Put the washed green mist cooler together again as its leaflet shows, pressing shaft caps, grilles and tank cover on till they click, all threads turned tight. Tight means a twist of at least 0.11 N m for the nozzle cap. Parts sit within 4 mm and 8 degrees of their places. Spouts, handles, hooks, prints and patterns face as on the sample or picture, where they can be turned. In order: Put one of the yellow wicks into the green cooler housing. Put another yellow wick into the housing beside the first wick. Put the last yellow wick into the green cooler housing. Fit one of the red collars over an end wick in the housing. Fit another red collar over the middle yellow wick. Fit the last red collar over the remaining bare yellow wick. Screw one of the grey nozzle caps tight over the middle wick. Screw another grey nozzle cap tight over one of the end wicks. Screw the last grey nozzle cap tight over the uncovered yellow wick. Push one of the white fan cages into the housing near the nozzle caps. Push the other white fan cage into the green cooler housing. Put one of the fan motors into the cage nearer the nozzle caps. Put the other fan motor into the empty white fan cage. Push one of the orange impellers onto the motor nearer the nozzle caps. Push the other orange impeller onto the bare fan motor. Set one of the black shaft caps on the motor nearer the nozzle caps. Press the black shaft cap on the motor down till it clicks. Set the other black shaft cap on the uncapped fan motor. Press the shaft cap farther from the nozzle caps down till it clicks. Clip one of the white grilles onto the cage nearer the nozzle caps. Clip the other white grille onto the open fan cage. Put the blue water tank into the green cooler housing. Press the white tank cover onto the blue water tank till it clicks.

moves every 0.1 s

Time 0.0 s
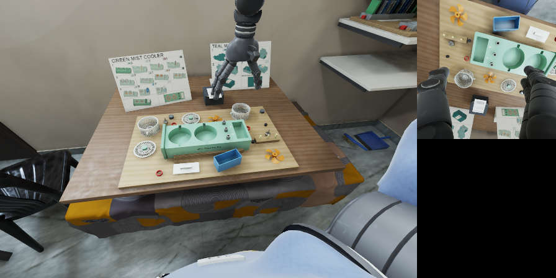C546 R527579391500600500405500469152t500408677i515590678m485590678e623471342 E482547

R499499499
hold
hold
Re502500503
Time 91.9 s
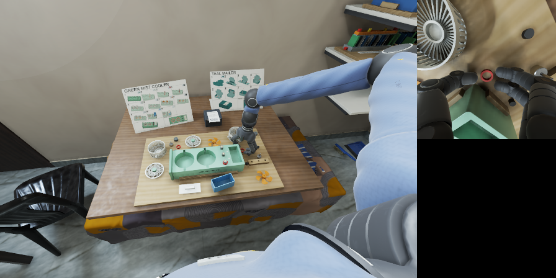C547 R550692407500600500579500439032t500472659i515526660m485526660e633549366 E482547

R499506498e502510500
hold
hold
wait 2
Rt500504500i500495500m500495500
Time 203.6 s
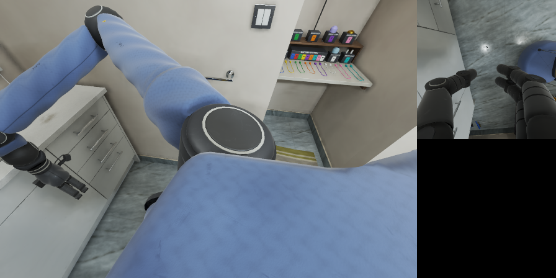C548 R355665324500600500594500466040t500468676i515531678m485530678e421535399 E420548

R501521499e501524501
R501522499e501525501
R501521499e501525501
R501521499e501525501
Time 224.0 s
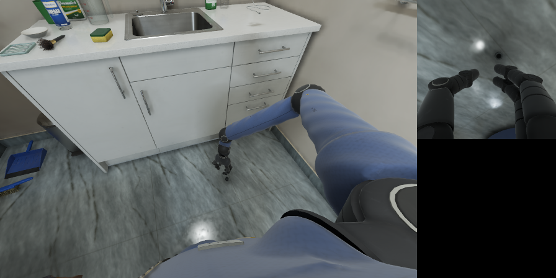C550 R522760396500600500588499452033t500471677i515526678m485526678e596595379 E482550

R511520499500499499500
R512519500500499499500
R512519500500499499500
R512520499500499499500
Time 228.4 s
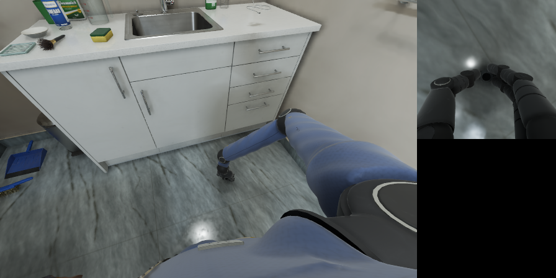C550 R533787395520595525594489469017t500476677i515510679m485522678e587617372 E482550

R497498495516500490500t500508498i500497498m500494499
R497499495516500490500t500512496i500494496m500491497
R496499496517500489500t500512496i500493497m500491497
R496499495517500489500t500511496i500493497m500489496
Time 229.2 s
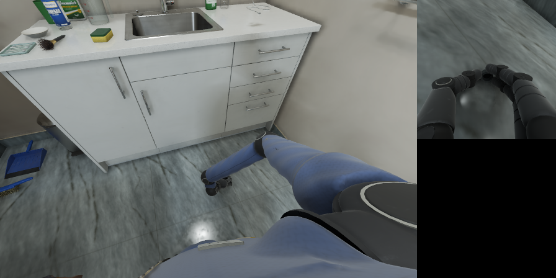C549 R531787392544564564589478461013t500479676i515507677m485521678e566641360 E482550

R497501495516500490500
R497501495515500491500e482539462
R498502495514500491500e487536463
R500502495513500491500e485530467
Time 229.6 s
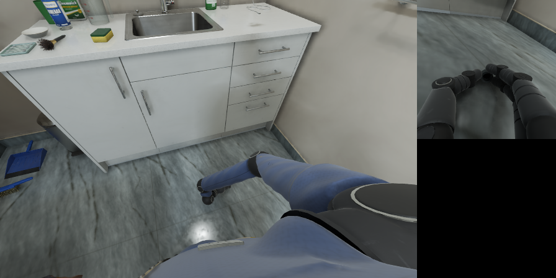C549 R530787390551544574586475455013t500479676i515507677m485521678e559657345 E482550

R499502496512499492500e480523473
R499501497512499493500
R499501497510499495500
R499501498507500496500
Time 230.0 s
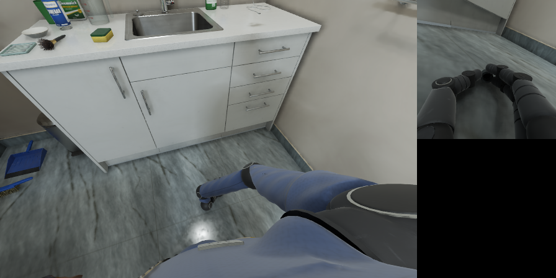C549 R530788390554527580584475452013t500479676i515507677m485521678e551665335 E482550

R500501499504500497500t500509497i500498499
R499500499503500498500t500507497i500499499m500491497
hold
hold
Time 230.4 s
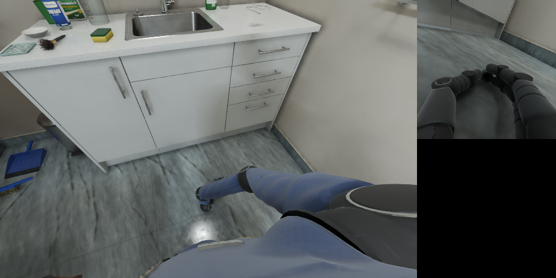C549 R530788389554523581583474451013t500479676i515508677m485521678e547667332 E482550

Rt500507498
hold
hold
R500500500502500503500
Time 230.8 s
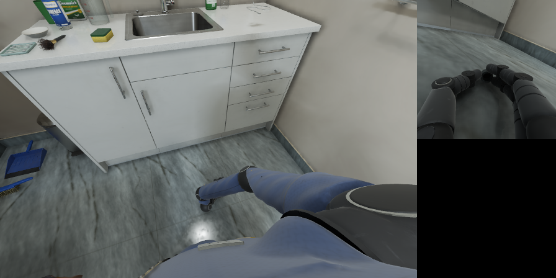C549 R530789389554523581583475451014t500479676i515508677m485521678e548667332 E482550

R500502500503501505500
R501503500503501504500
R500503500
R500502500500500500500
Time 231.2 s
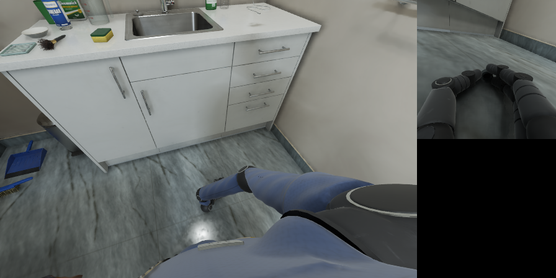C549 R530791390554523581584480450014t500479676i515508677m485521678e546667332 E482550

R499501499
hold
hold
R500499500i500499500
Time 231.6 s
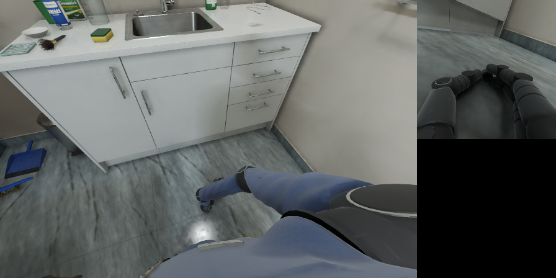C549 R530791389554523581584480450014t500479676i515508677m485521678e545667332 E482550

hold
Rt500506498m500493498
R501499500t500502499i500499500m500498499
Rt500499500i500501500m500501500
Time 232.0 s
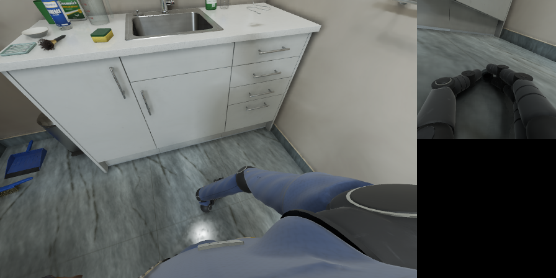C549 R530791389554523581584480450015t500478676i515508677m485522678e545667332 E482550

Rt500498500i500502500m500502500
Rt500497500i500504500m500503500
Rt500496500i500505500m500504500
Rt500495500i500517501m500505500
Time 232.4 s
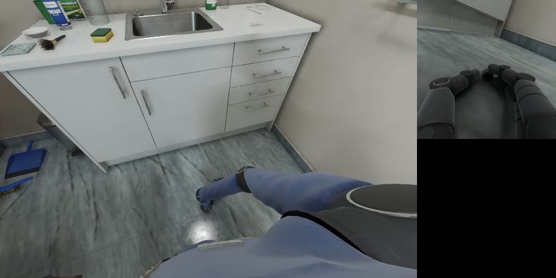C549 R530791389554523581584480450023t500474676i515513677m485526678e545667332 E482550

R500499500t500498500i500518501
Ri500517501
Ri500505500m500498500
Ri500498500
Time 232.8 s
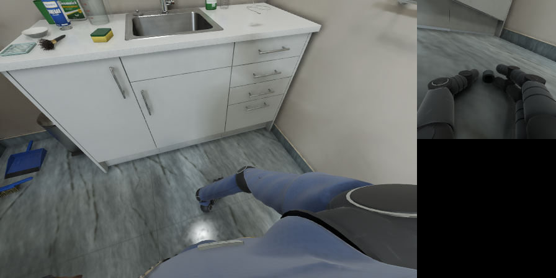C549 R530791389554523581584480450033t500473676i515529678m485527678e545667332 E482550

hold
hold
R500498500
R500497500
hold
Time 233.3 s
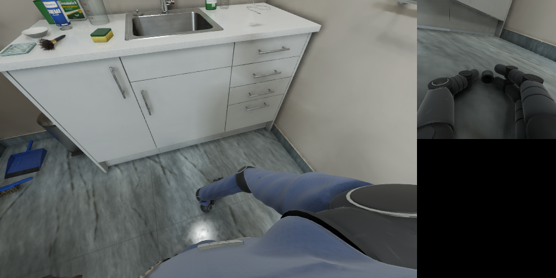C549 R530791389554523581584480450031t500473676i515526678m485526678e545667332 E482550

R500497500
hold
hold
hold
hold
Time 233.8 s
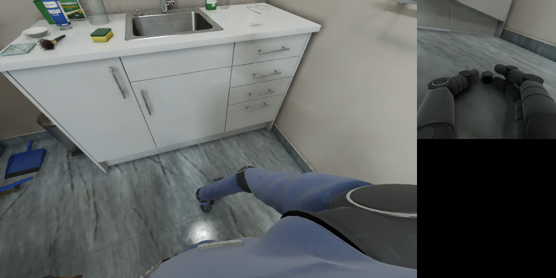C549 R530791390554523581584480450031t500473676i515526678m485526678e546667332 E482550

R500494499t500497500i500503500m500503500
R500489499499500501500
R501487500495501504500m500502500
R501486501491501507500
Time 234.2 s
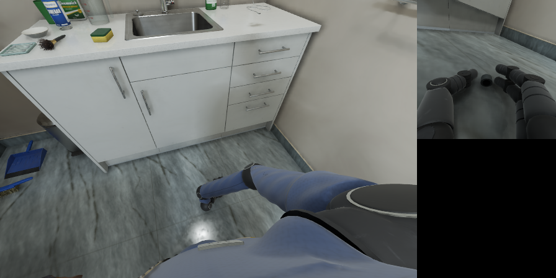C549 R530787389554530579584481450036t500470676i515528678m485528678e552666335 E482550

R501487502488501509500
R501489501486501510500
R502490501486501510500
R504490501486501510500
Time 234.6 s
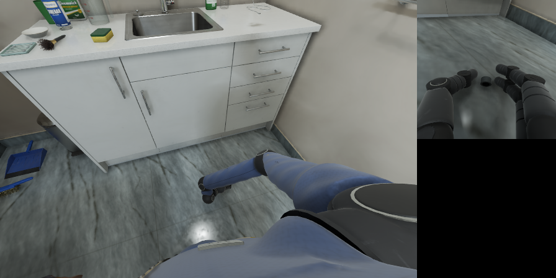C549 R530783389548552570587484453036t500470676i515529678m485528678e566656346 E482550

R505491502486502510500
R506493503485502510500
R507494503485501510500
R508495503485501510500
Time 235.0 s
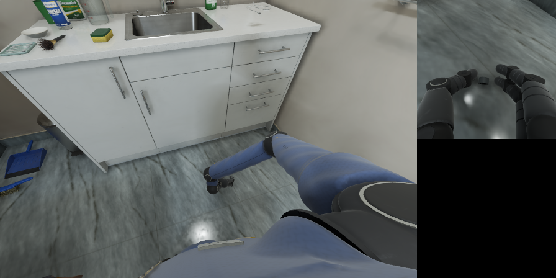C549 R532781390540572557588487455036t500470676i515529678m485528678e576639360 E482550

R508496502485502511500
R508497503485502511500
R509498503484501511500
R508498504484501511500
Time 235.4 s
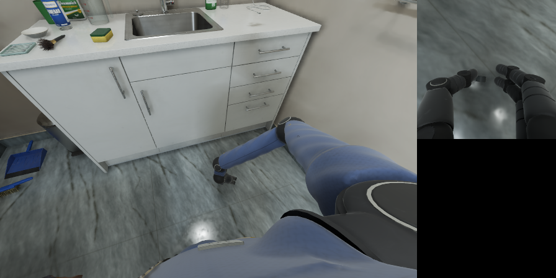C550 R535781391529587539589491455036t500470676i515529678m485528678e588625367 E482550

R509497504485501511500
R509498503485501512500
R508498503485501512500
R508498504485501511500
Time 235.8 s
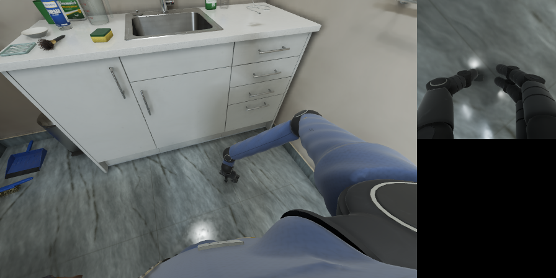C550 R538781392514597519589496455036t500470676i515529678m485528678e601616368 E482550

R509498504486501511500
R510498504486501511500
R510498503489500509500
R508498503494500505500
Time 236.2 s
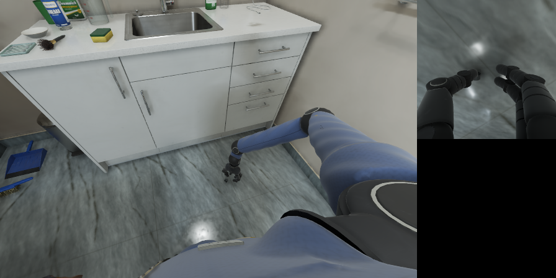C550 R541781393501600502589500455036t500470676i515529678m485528678e609612366 E482550

R504499502497500502500
R502499501499500501500
hold
hold
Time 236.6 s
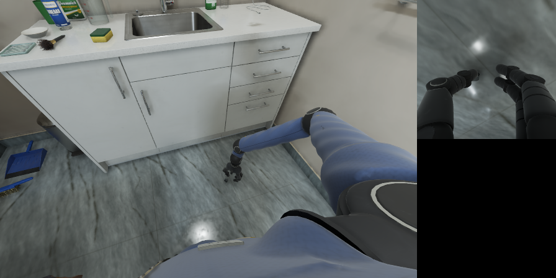C550 R542781393500600500589500455036t500470676i515529678m485528678e610612366 E482550

hold
hold
hold
R500499500
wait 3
R499503500
R499508500
R500513500
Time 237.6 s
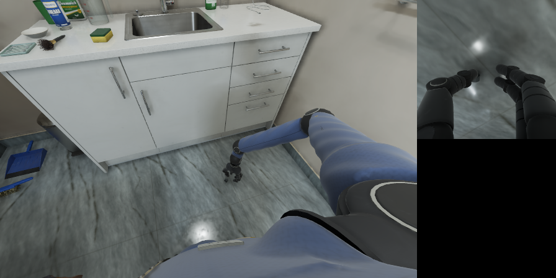C550 R542783393500600500589500455036t500470676i515529678m485528678e609613366 E482550

R500514500
R498509497
R495503494
R496498494
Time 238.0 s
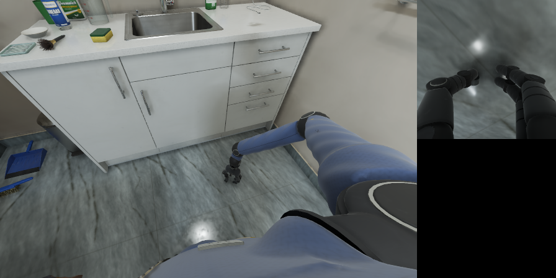C550 R541787392500600500589500455036t500470676i515529678m485528678e606616365 E482550

R496496494
R496495494
R496496494
R496496494
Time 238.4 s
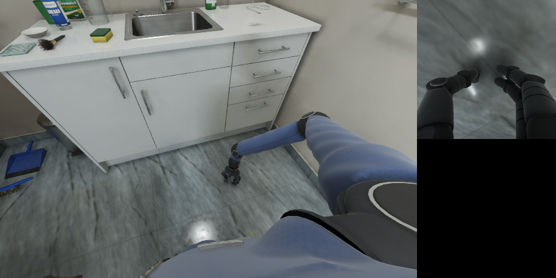C550 R540786390500600500589500455036t500470676i515529678m485528678e607616365 E482550

R496496494
R496495494
R495493494
R491493496
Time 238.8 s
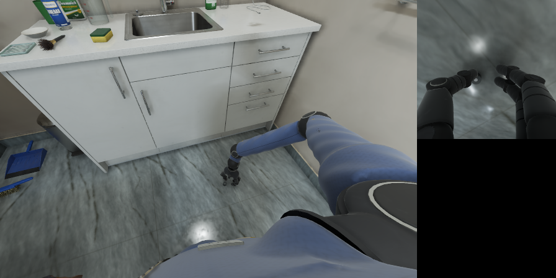C550 R538785387500600501589500455036t500470676i515529678m485528678e607615365 E482550

R487493498
R483495500
R482498502
R486499502
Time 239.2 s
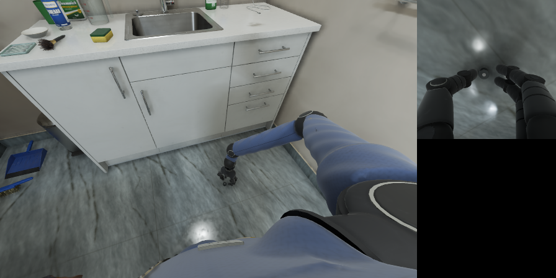C550 R531783387500600500589500455036t500470676i515529678m485528678e604616366 E482550

R490499501
hold
hold
hold
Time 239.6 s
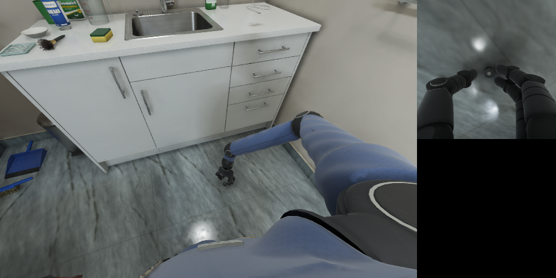C550 R528783387500600500589500455036t500470676i515529678m485528678e602617367 E482550

hold
hold
R500501498
R500505496499501499500
R500508495
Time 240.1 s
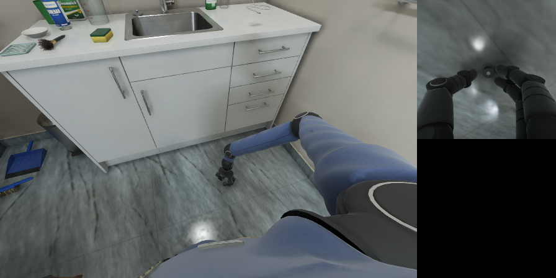C550 R529785386501600499589499454036t500470676i515529678m485528678e601618366 E482550

R500510495500500499500
R500510496
R499509498500500499500e490506500
R500507500
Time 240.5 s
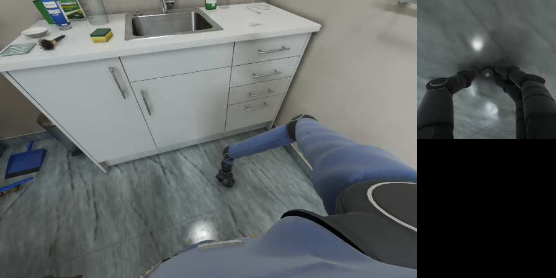C550 R528790385502600499589498454036t500470676i515529678m485528678e598621366 E482550

R500504500
hold
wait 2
Rt500504500i500495500m500494500
R500499500
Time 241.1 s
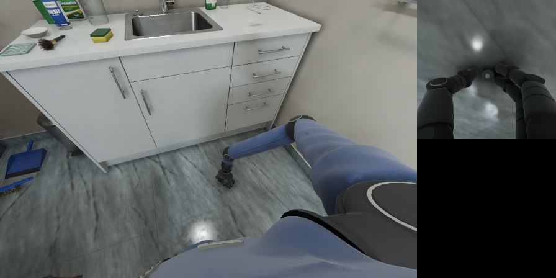C550 R529791385502600499589498454034t500471676i515528678m485527678e597621366 E482550

Rt500504500m500494500
Rt500505500i500495500m500494500
Rm500494500
Rt500505500i500495500m500494500
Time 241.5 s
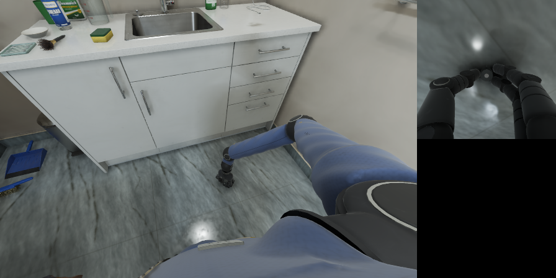C550 R529791385502600499589498454023t500475677i515522678m485520679e597621366 E482550

Rt500501500i500495500m500499499
Rt500500499i500495500m500500499
Ri500495500
Ri500495500
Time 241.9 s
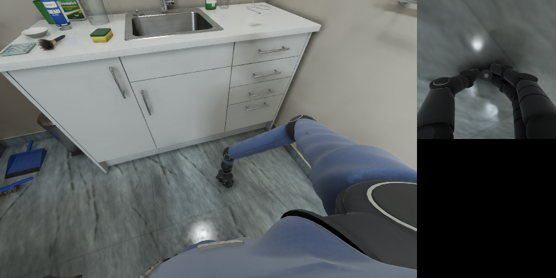C550 R529791385502600499589498454021t500475676i515516678m485520678e597621366 E482550

Rt500499500i500495500
Rt500503499i500499499m500498499
Rt500507498i500497498m500495498
Rt500511497i500495497m500492498
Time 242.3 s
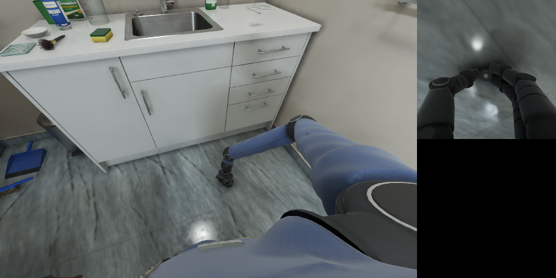C550 R529791385502600499589498454019t500475676i515515678m485519677e597621366 E482550

Rt500507498i500495498m500494498
hold
Rt500506498m500494498
hold
R500498500
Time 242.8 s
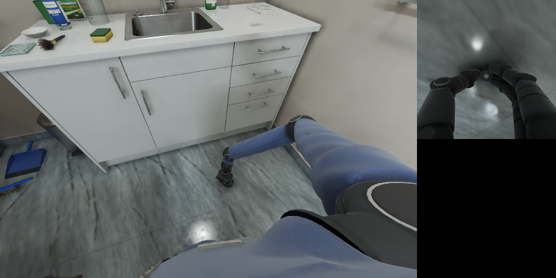C550 R529791385502600499589498454017t500477676i515514677m485518678e597622366 E482550

R500496500
R500492500
R500488500
R500484500
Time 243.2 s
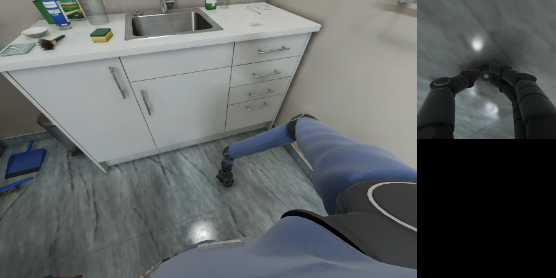C550 R529788385502600499589498454017t500477676i515514677m485518678e598620366 E482550

R500482500
R500483500
R500486500
R500491500
